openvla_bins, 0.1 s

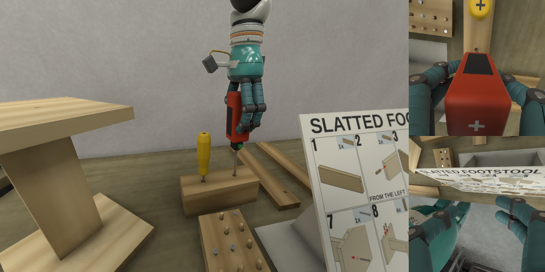R 336 -117 144, -32 91 27, 92 23 31, 50, tips 0 -34 145, 12 33 147, -12 33 147. L 77 -31 326, 1 93 38, -28 -36 89, 35, tips 0 26 144, 12 -26 146, -12 -26 146. Base. Head 0 22. Camera 1068, 0 -93 -38

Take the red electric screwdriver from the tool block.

128 128 128 128 128 128 101 128 128 128 128 128 128 128 128 128 128 113 118 128 129 129 40 128 128 128 128 128 128 128 128 128 128 128 128 128 128
